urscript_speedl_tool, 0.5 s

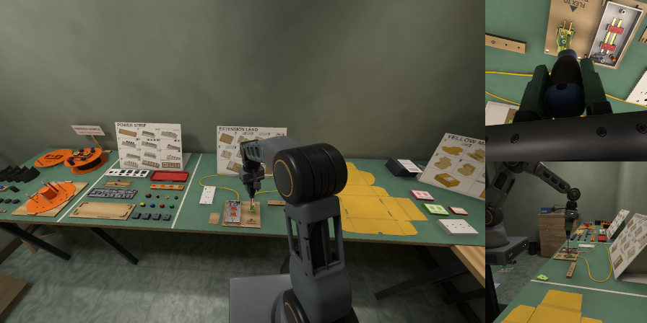R 42 552 461, 6 99 -16, -94 0 -35, 31. Base. Camera 745, 0 65 76, 100 0 0

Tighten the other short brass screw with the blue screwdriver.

speedl(in_tool([-0.001, -0.001, 0.000, -0.36, 0.01, 2.20]), a=5)
rq_move(196)
set_base([0.000, 0.000, 0.000])
